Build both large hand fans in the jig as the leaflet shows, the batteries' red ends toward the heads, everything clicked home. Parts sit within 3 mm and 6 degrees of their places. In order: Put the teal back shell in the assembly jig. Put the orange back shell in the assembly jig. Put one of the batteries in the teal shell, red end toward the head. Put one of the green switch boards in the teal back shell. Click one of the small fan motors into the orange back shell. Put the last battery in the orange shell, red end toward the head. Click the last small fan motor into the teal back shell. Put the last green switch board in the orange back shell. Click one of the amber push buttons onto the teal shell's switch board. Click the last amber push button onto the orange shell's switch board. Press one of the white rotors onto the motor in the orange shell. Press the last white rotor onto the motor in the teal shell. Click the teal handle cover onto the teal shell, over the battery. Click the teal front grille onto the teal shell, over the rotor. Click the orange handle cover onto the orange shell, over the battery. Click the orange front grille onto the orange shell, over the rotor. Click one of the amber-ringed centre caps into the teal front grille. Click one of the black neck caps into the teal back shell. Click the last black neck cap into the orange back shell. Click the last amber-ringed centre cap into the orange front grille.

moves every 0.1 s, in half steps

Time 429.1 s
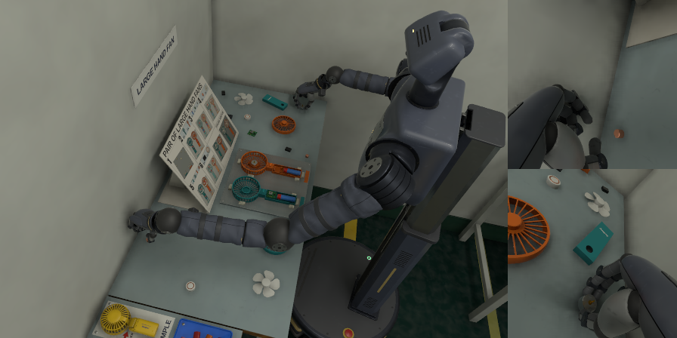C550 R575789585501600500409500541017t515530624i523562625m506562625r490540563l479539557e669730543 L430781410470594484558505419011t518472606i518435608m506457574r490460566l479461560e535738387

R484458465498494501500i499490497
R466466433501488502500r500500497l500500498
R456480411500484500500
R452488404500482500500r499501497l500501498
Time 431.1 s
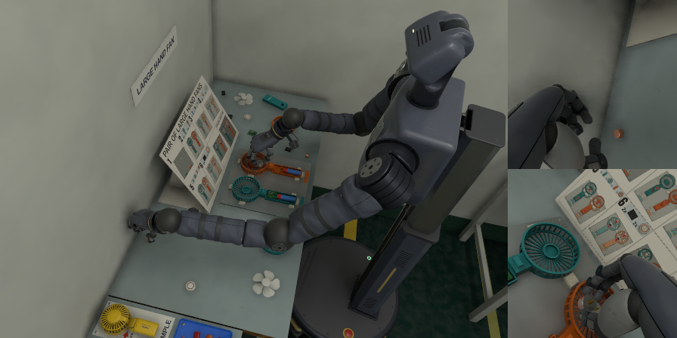C550 R523777486500600500402500479016t515530624i524562625m505562625r490542556l478542551e619752517 L430781410470594484558505419011t518472606i518435608m506457574r490460566l479461560e535738387

R454500405500482500500e426482490
R455506409498482501500e427478494
R463518429498486501500e449486481
R479528454498490501500t501519493i498489496r499501500
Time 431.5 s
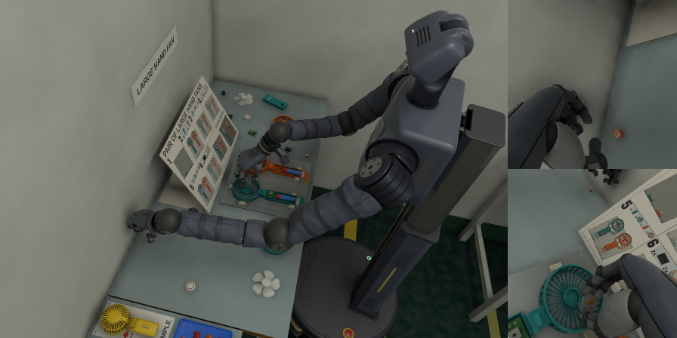C550 R513779467500600500406501466016t515530624i524562625m505562625r490542556l478542551e604748514 L430781410470594484558505419011t518472606i518435608m506457574r490460566l479461560e535738387

R491526477
R498512492
hold
hold
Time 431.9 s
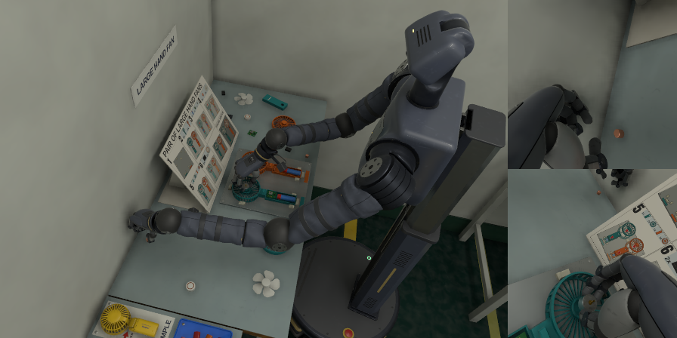C550 R512783463500600500407500464016t514530623i524561625m505562625r489543556l478542551e603749512 L430781410470594484558505419011t518472606i518435608m506457574r490460566l479461560e535738387

hold
R504504501
R506510500
R504512501
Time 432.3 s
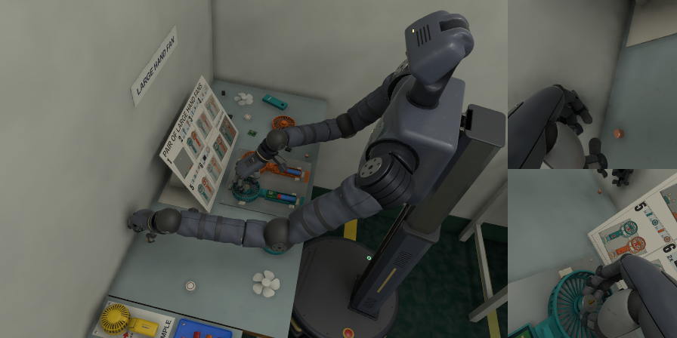C550 R513784463500600499407500465016t514530623i524561625m505562625r489543556l478542551e603749512 L430781410470594484558505419011t518472606i518435608m506457574r490460566l479461560e535738387

R500510500
R500508500
R500508500
R501508502
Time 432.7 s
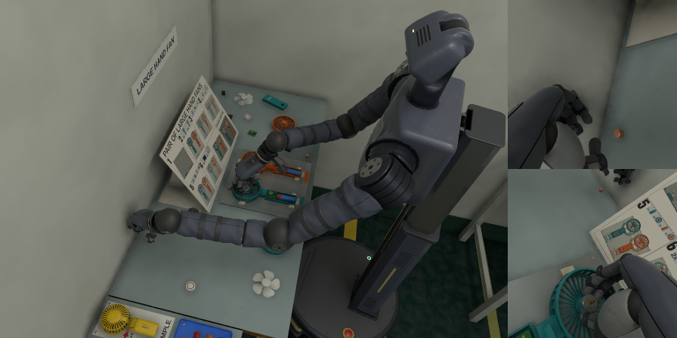C550 R513786463500600499407500464016t514530623i524561625m505562625r489543556l478542551e604749512 L430781410470594484558505419011t518472606i518435608m506457574r490460566l479461560e535738387

R502510499
hold
hold
R500504500t502515496i498492498m500493498
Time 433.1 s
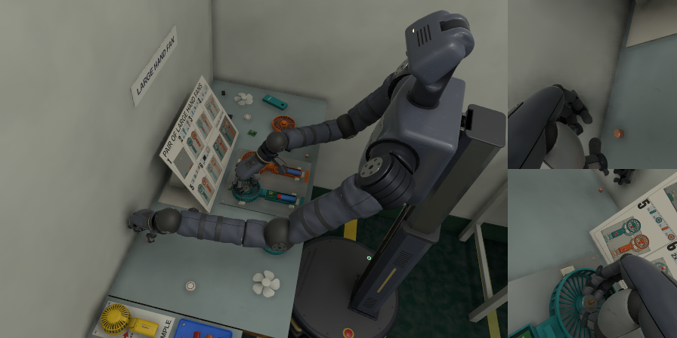C550 R513786463499600500407499464016t514530623i524561625m505561624r489543556l478542551e604749511 L430781410470594484558505419011t518472606i518435608m506457574r490460566l479461560e535738387

R500500500t501505499i499497499m500498499
R500498500t500499500i500501500m500501500
R500494500t500499500i501502500m500502500
R502484501t500498500i500503500m500503500
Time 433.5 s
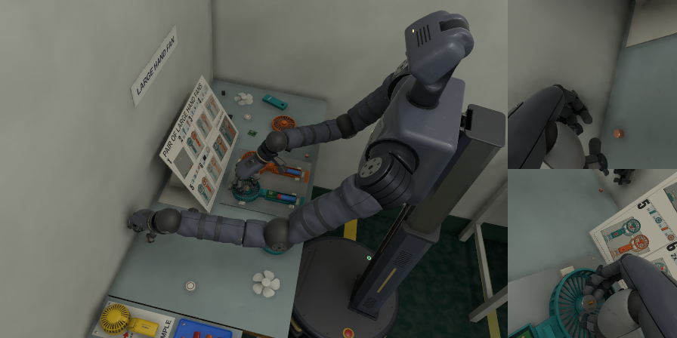C550 R513785463500600500407500464021t514528624i524563625m505563624r489543556l478542551e604749511 L430781410470594484558505419011t518472606i518435608m506457574r490460566l479461560e535738387

R507478502i500502500
R514484506
R519494509i500502500m500501500r500499502l500499503
R515502508i500502500m501502501r500498506
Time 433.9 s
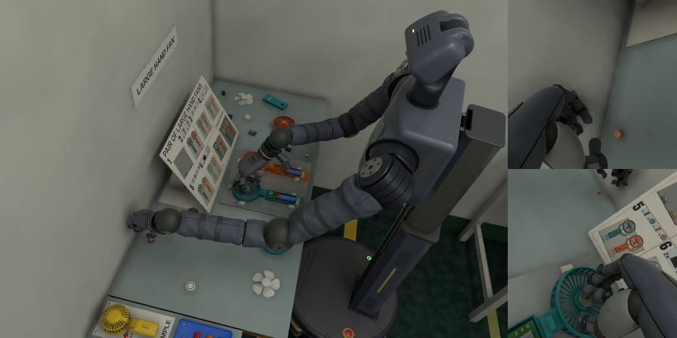C550 R515782464500600500406500465023t514527624i524565625m505565624r489542557l478542551e606749513 L430781410470594484558505419011t518472606i518435608m506457574r490460566l479461560e535738387

R507510504500498500500i500502500r500499505l501498506
R502518499l500499503
R500522500m500501500r500500502l500500503
R502526501i500502501r500500502l500500502
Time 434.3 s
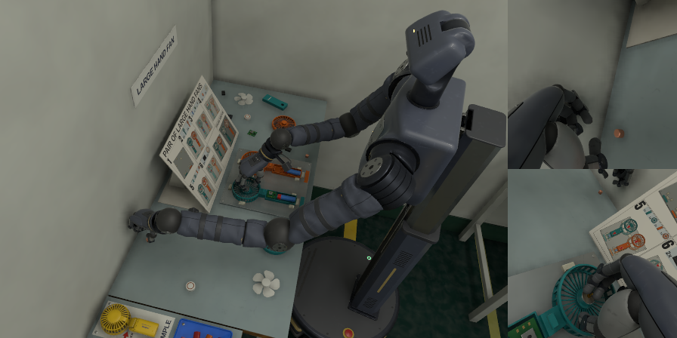C550 R516784465498600499407498464023t514526624i524564624m506565624r490541563l478540557e607750514 L431781410470594484558505419011t518472606i518435608m506457574r490460566l479461560e535738387

R504530501
R505530503i500504502m500503502r500500502
Ri500506502m501504502l501500501
R505518503
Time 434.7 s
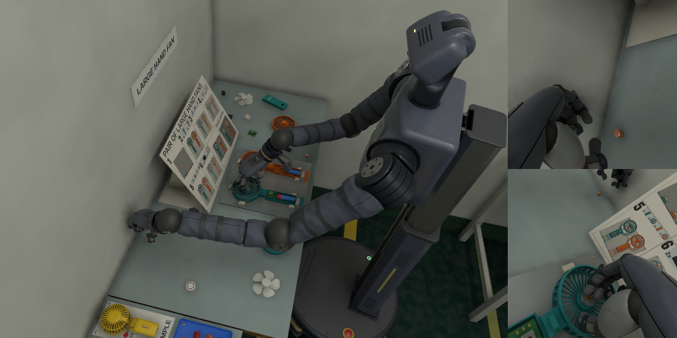C550 R515784464497600498407497464023t514526624i523564624m506565624r490541565l478540559e607750514 L431781410470594484558505419011t518472606i518435608m506457574r490460566l479461560e535738387

R505508503i501508502m501505502r500499501
R503506503t501500500l500499501
Ri501507502m500504502
Rm500503502
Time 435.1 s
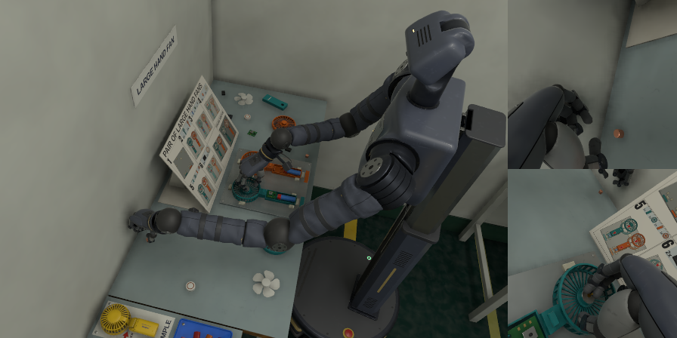C550 R516784465499600499407499464026t515526624i523566625m506568625r490540566l478539560e607750514 L431781410470594484558505419011t518472606i518435608m506457574r490460566l479461560e535738387

hold
R500508500t500495500i501511500m500507501
R500502500i501512501m500508501
R500494500i501511500m500509501
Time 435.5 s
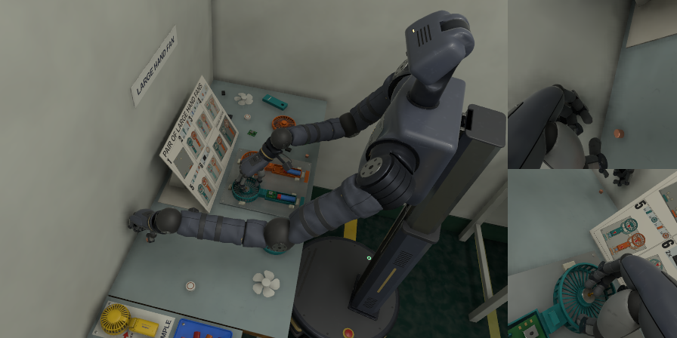C550 R516783465500600500407500464037t515523624i524577626m506573626r490540566l478539560e607750514 L430781410470594484558505419011t518472606i518435608m506457574r490460566l479461560e535738387

R498482501i500501500
R500470500i499495499m500500499
R500462508500498500500i499494499m500496499
R501462525500494500500
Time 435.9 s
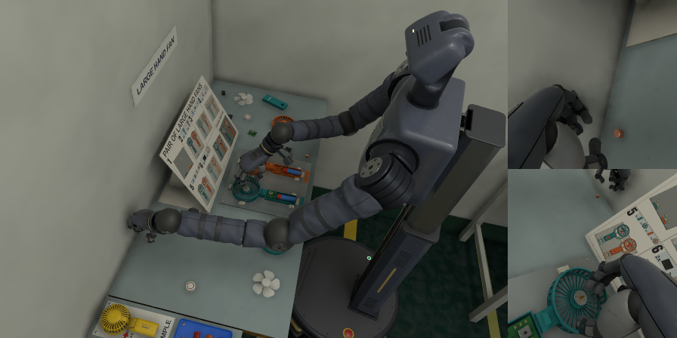C550 R516777466500600500407500463037t515521624i524573625m506574626r490540566l478539560e605749515 L430781410470594484558505419011t518472606i518435608m506457574r490460566l479461560e535738387

R500474558501486502500
R498490588501476502500
R498500602498472501500
R501508606498470501500m500499500
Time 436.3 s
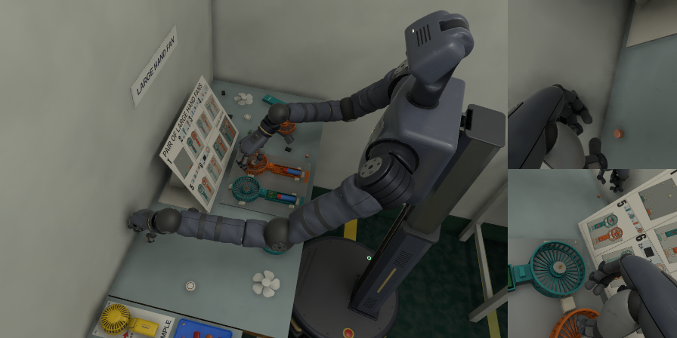C550 R516775485499600499416499447036t515521624i524573625m506573626r490540566l478539560e607743528 L430781410470594484558505419011t518472606i518435608m506457574r490460566l479461560e535738387

R501510604499470502500
R498512602499470502500
R499512604498470501500
R501512604498470501500
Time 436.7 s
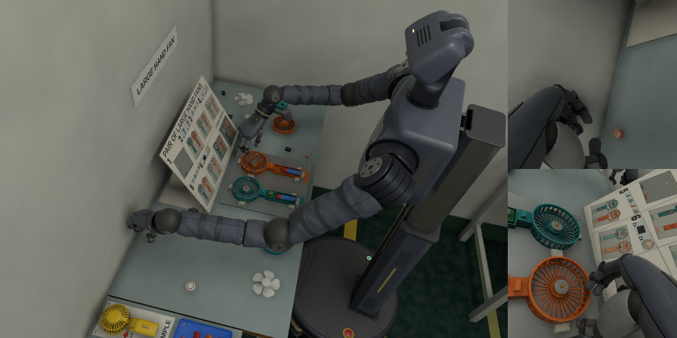C550 R516777509498600498430497429036t515521624i524573625m506572625r490540566l478539560e610736541 L430781410470594484558505419011t518472606i518435608m506457574r490460566l479461560e535738387

R500514602498470501500
R500514602498470501500
R500512602499470502500
R499512598501472502500
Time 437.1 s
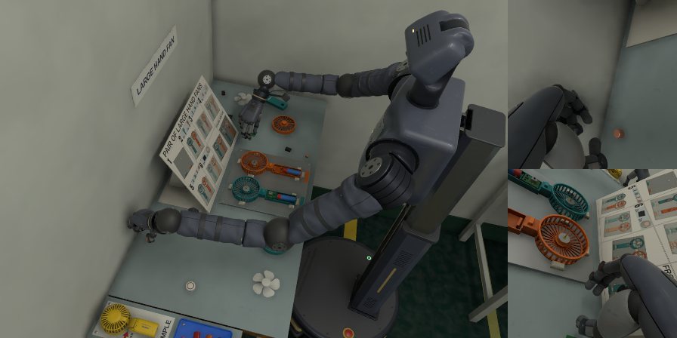C550 R517780531498600496448495415036t515521624i524573625m506572625r490540566l478539560e606729546 L430781410470594484558505419011t518472606i518435608m506457574r490460566l479461560e535738387

R498510580500476500500
R500506558500482500500
R501502531500490500500
R500500508
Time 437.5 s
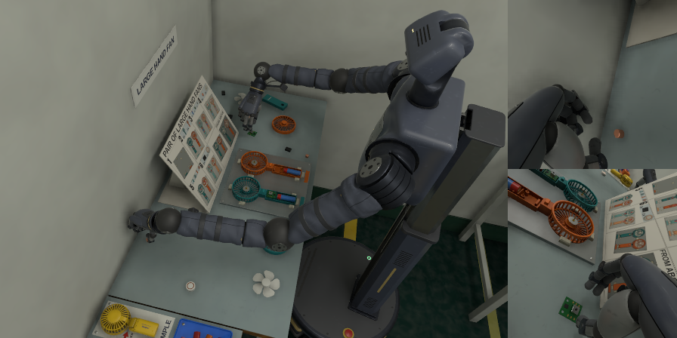C550 R517781542498600495458494410036t515521624i524573625m506572625r490540566l478539560e599724546 L430781410470594484558505419011t518472606i518435608m506457574r490460566l479461560e535738387

hold
hold
hold
Rt500496501i500505501m500496498
Rt500486502i497516502m499483487
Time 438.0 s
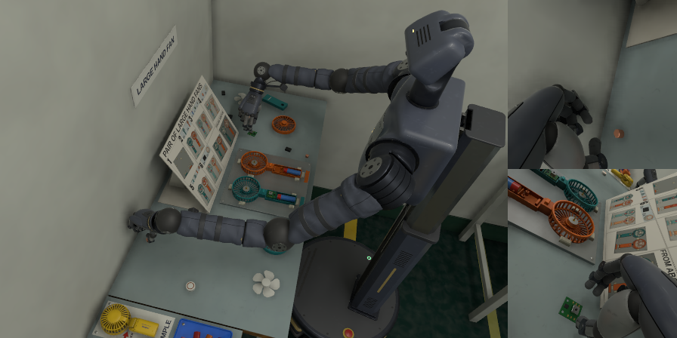C550 R517781542498600495458495410037t515521624i524574625m506571625r490540566l478539560e599724546 L430781410470594484558505419011t518472606i518435608m506457574r490460566l479461560e535738387

Rt500475501i495525501m499474469
Rt500473498i494526497m500478460
Rt500480497i494516496m501490469
Rm501498481
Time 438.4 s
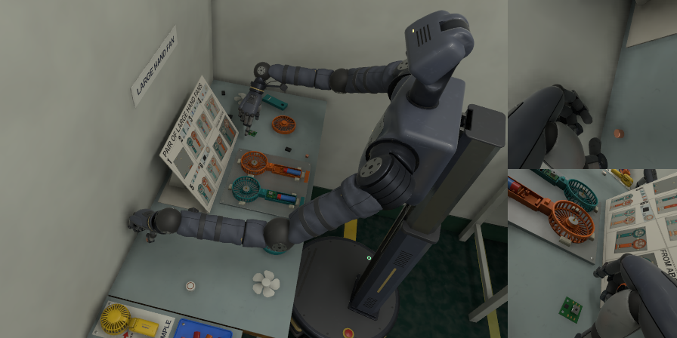C550 R517781542498600495457495410068t515489623i516602625m506543581r490540566l478539560e599724546 L430781410470594484558505419011t518472606i518435608m506457574r490460566l479461560e535738387

hold
Rm500500496
Rt500504501i500496500
R501502502t500512502i500488501
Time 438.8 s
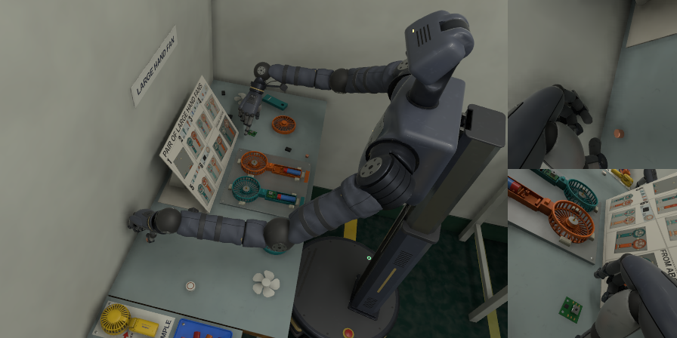C550 R517782542498600495457495410066t515490624i515598626m506543575r490540566l478539560e599724546 L430781410470594484558505419011t518472606i518435608m506457574r490460566l479461560e535738387

R501504502t500516500i500490500
R500504500t500513497i500494498
R500502500t500510492i500493489
R500502500t501511484i501489482
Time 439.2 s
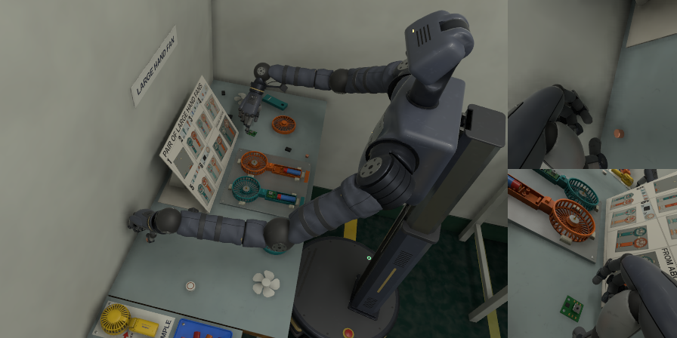C550 R517782542498600495457495410040t515508619i515584619m506543575r490540566l478539560e599724546 L430781410470594484558505419011t518472606i518435608m506457574r490460566l479461560e535738387

Rt501509486i501490485
R500502500t501511490i501490492
Rt501511496i501490498
Rt501510499i501489500
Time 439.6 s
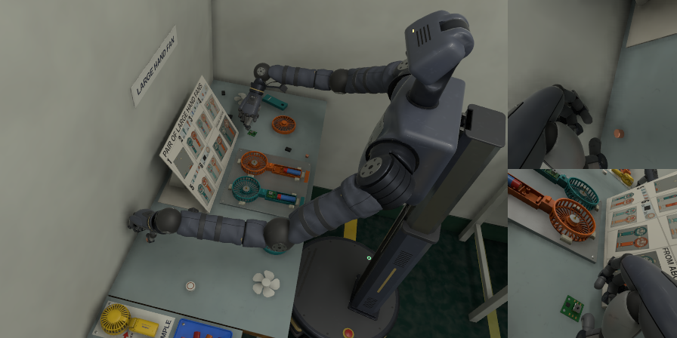C550 R517783542498600495457495410019t517522606i517570608m506543575r490540566l478539560e599724546 L430781410470594484558505419011t518472606i518435608m506457574r490460566l479461560e535738387

R501502502t501509500i501495500
Rt500503500i500499500
R500502500t499497499i500497498m500500499l501500499
Rt499497500i500498500m500500499l501500500
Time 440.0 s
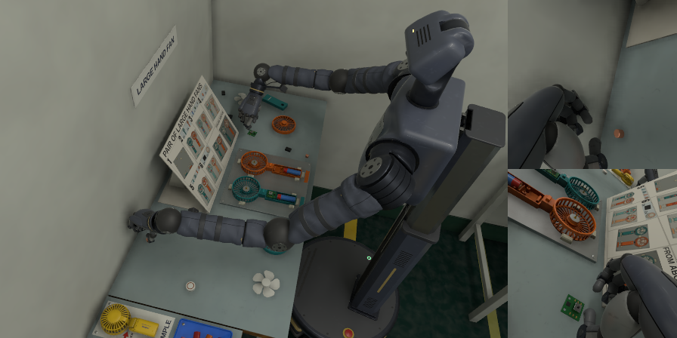C550 R517783542498600495458495410014t517526606i517566607m506543574r490540566l479539559e598725546 L430781410470594484558505419011t518472606i518435608m506457574r490460566l479461560e535738387

R500502500t500502500m500501500
Rm500500501
R500502500t500501499i500498499
Rt501505498i501493497m500500498r500500498l500501498
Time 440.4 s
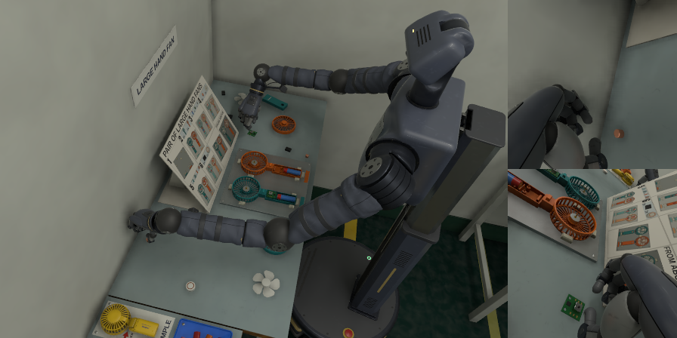C550 R517784542498600495458495410011t517528606i517565608m506543574r490540566l479539559e598725546 L430781410470594484558505419011t518472606i518435608m506457574r490460566l479461560e535738387

Rt500501500i500498500m500500499r501500500l500501500
R500502500t501505499i501496499m500500498r500500499l500500499
R500506500t500499501i499503501m500500501r500500501l500500501
R501524502r500500501
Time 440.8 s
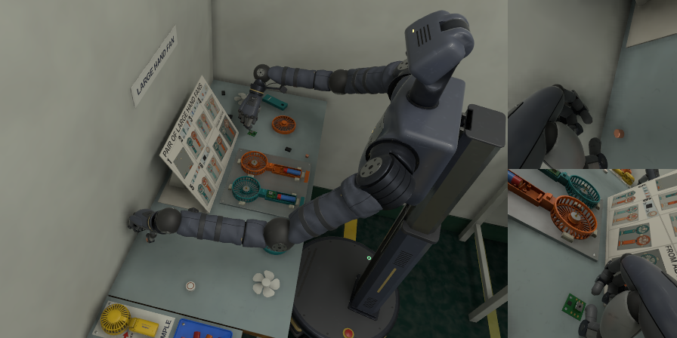C550 R517784542498600495457495410006t517532605i518561607m506543573r490540565l479539559e598725545 L430781410470594484558505419011t518472606i518435608m506457574r490460566l479461560e535738387

R501542502m500500502
R500546500
R499536498
R499520498
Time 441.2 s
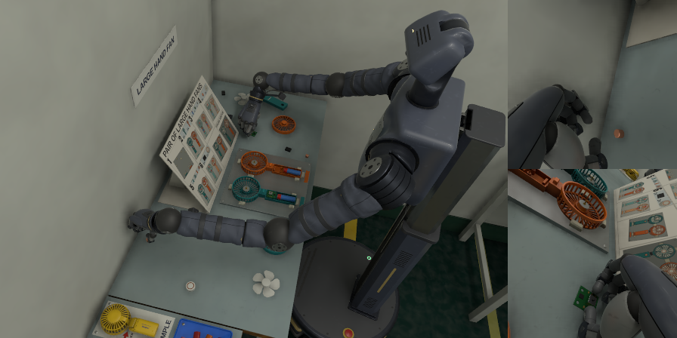C550 R517794542498600495457495410009t517530606i518564607m506543574r490540566l478539559e595726542 L430781410470594484558505419011t518472606i518435608m506457574r490460566l479461560e535738387

hold
hold
hold
Rt500505500i500496500
R501500502
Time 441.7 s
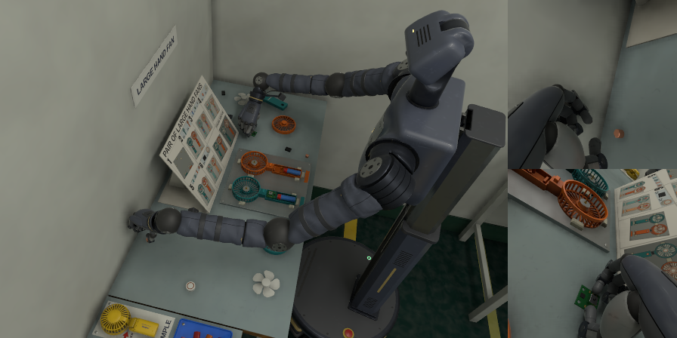C550 R517794542498600495457495410006t517532606i518562607m506543574r490540566l478539559e595726542 L430781410470594484558505419011t518472606i518435608m506457574r490460566l479461560e535738387

Ri500496500
Ri500495500
Rt500501500
Rt500499500i500499500
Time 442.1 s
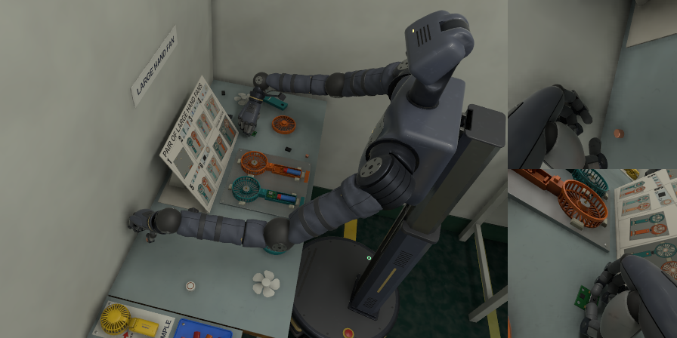C550 R517794543498600495457495410002t517534606i518559608m506543574r490540566l478539559e594726542 L430781410470594484558505419011t518472606i518435608m506457574r490460566l479461560e535738387

Rt501500499i501499499m500500499
Rt501503498i501496498m500500497r500500497l501500498
Rt501505497i501494497
Rm500500497r500500497l501500497
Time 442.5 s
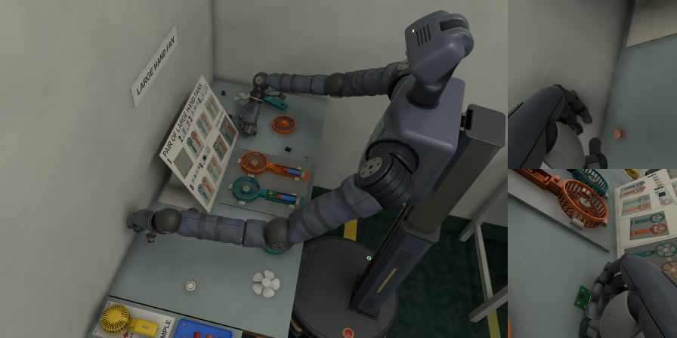C550 R517794543498600495457495410001t518534605i519558607m506543572r490540564l479539558e594726542 L430781410470594484558505419011t518472606i518435608m506457574r490460566l479461560e535738387

Rt501507497i501494497m500500497r500500497
Rt500507498m500500497r500500497l500500498
Rm500500497r500500497l500500498
Rm500500497r500500497l500500498
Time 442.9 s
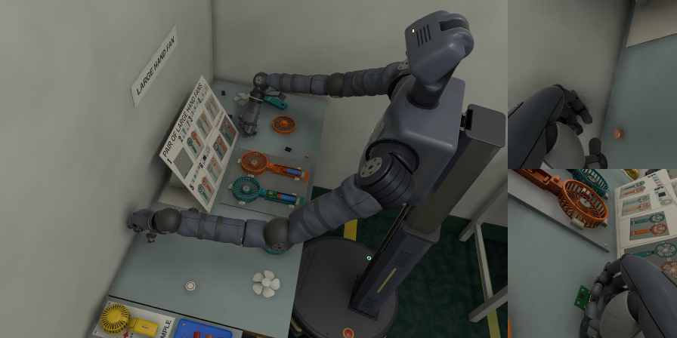C550 R517794543498600495457495410001t518535606i519558608m506543568r490540560l479540555e594726542 L430781410470594484558505419011t518472606i518435608m506457574r490460566l479461560e535738387

hold
Rt501506497i501493497m500500497r500501498l500501498
R501490498501498502500
R504470493
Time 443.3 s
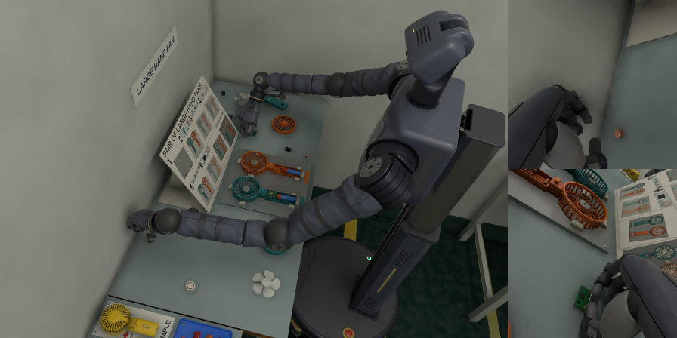C550 R517793542498600495458495409001t518535606i519558608m506543565r490541558l479540553e595726542 L430781410470594484558505419011t518472606i518435608m506457574r490460566l479461560e535738387

R515460473500498500500m500501498r499501499l500501499
R529464442500494500500
R540474422500490500500
R544484413500490500500m500501499r500501499l500501499
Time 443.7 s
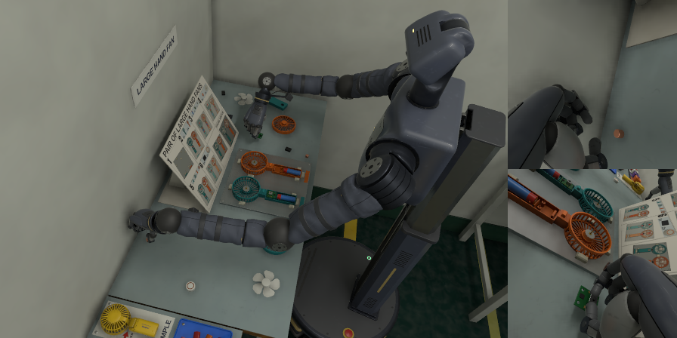C550 R523785529498600496463495407001t518535606i519558608m506544563r490541557l478541552e606730545 L430781410470594484558505419011t518472606i518435608m506457574r490460566l479461560e535738387

R543490411500490500500
R543490409499490498500
R543492411499490498500e531514499
R543494411498490501500
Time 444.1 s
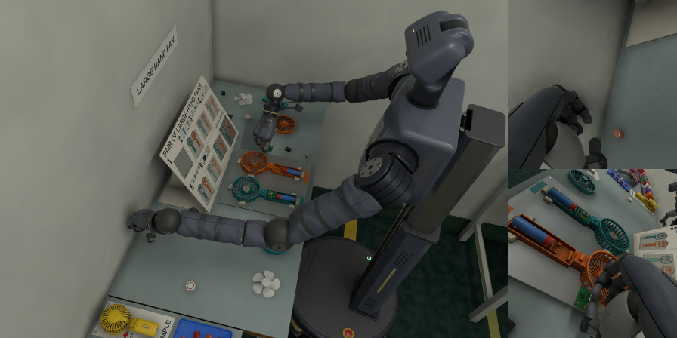C550 R533783509498600496470496405002t518535606i519558608m506545562r490542556l478542551e614734545 L430781410470594484558505419011t518472606i518435608m506457574r490460566l479461560e535738387

R542496413498490501500
R539498418498492501500
R533506432500494500500
R522514454499494498500
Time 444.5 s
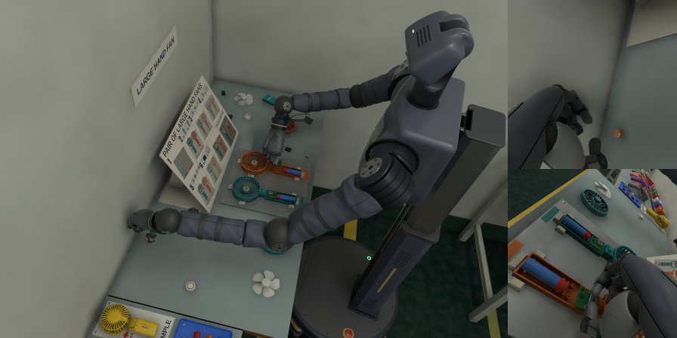C550 R541784492498600496476496403002t518535606i519558608m506545562r490542556l478542551e619738542 L430781410470594484558505419011t518472606i518435608m506457574r490460566l479461560e535738387

R512514476
hold
R500502500
hold
hold
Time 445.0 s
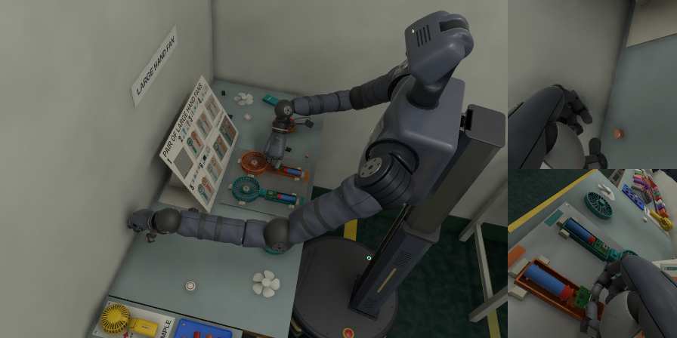C550 R541786490499600495477495403002t518535606i519558608m506545562r490542556l478542551e619739541 L430781410470594484558505419011t518472606i518435608m506457574r490460566l479461560e535738387

R500504500 L500518500
R498510501500502500500 L500536500
R498512499 L502546499
R499512498 L500544500
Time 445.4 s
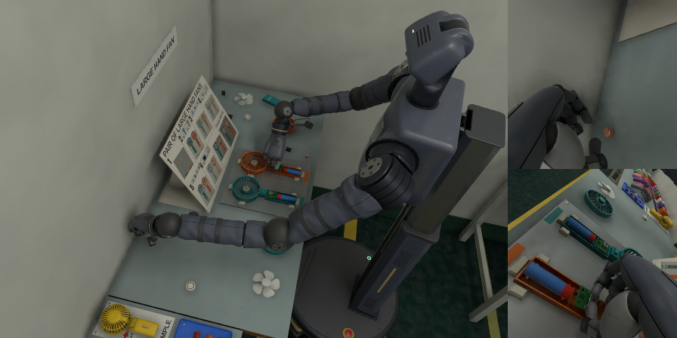C550 R541787490499600495476495403002t518535606i519558608m506545562r490542556l478542551e619739540 L430787410470594484558505419011t518472606i518435608m506457574r490460566l479461560e535738387

R502510499 L501536502
R502508499 L501524502
R500506500 L502512499
R500504500
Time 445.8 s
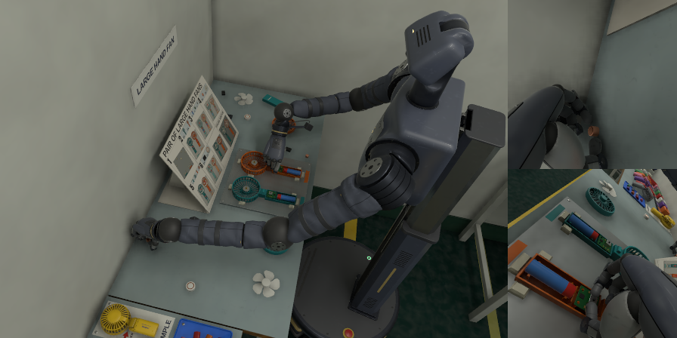C550 R541789490499600495476495403002t518535606i519558608m506545562r490542556l478542551e619740540 L431794410470594484558505419011t518472606i518435608m506457574r490460566l479461560e534738388

R500502500
L500500500
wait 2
R500500500t500505498i501495497r500501500 Lt500496500i500504500
Rt500502499i500498499 L499500502t500495500i501505500
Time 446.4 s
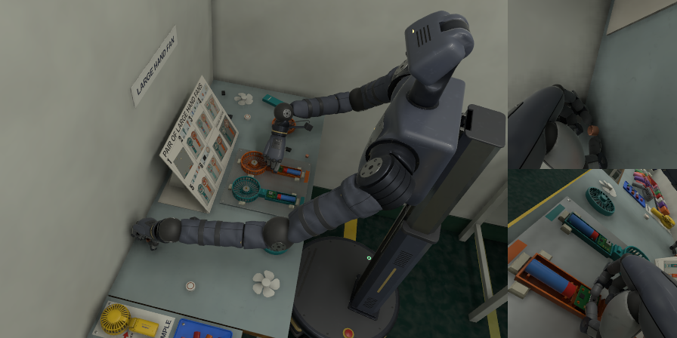C550 R541789490499600495476495403002t518535606i519558608m506545562r490542556l478542551e619740540 L431794410470594484558505419010t518471606i518435608m506457574r490460566l479461560e534738388

Rt500499500i500501500r500499500 Li501505500
R500498500t500498500i500502500r500499500 Li501505500
R500496500t500496501i500504500 Lt500499500i500505500
R502492501t500495501i499504500 Li500502500
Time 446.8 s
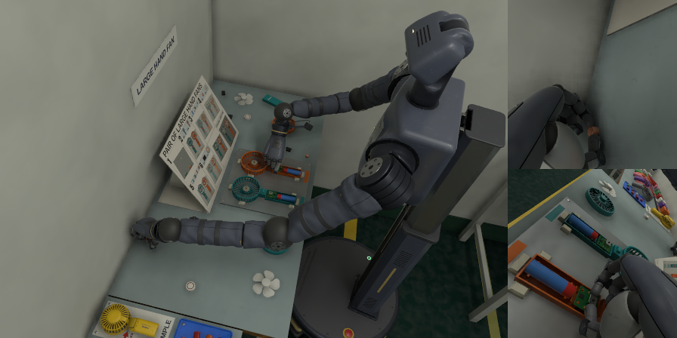C550 R541789490499600495476495403007t518531606i518561608m506545562r490542556l478542551e619740540 L430794410470594484558505419003t518467607i518442608m507457574r490460566l479461560e534737388

R505478505t500496500i499506500m500499505r500500503l501498502 Lt500499498i500502498r500500499
R513466509500502500500m500498507r500499503l500499503 L502496499t501495497i501505497m500500497r500500497l500500497
R539468526500508500500m500499508r500499507l500499504 L506478498498500501500t501492496i502508496l501500497
R565476544500510500500m500500506l500499503 L513458496t501493497m500500497r500500497e518516499
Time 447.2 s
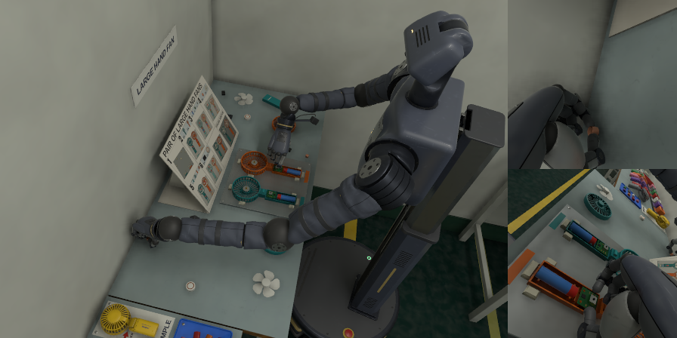C550 R547783494499600496472496404011t518528606i517566608m506543570r490540562l478541555e624738544 L431791409470594484558505419001t518466605i519443607m507457571r490460563l479461557e535738387

R579488552498512501500m500500505l501497504 L545454491500504500500t501492497i501509496m500500497r500500497l501499498e545534491
R582496554498512501500r500500502l501499504 L578462490500506500500t501491497m500500497r500500497l500500498
R582500554500512500500r500500502l501499502 L594476502500506500500m500500497r500500497l500500498
R577502551500512500500r500500502l500500502 L597488518500506500500t501491496m500500497r500500497l500500498e582544474
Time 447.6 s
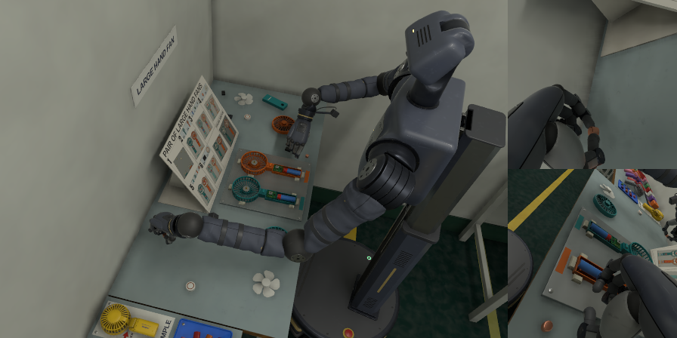C550 R565781506497600495463495407011t518528606i517566608m506543574r490540565l479539559e645729552 L448783409468594485555505417001t518466606i518443608m507457567r491460560l479460554e549748384

R560502541500508500500l500500501 L595494533500508500500e577534470
R542502530500506500500 L594496544499508498500m500500497r500499498l500499498e568526468
R521502515 L591498551499506498500e563520472
R505500505 L590498551501506498500e562518484
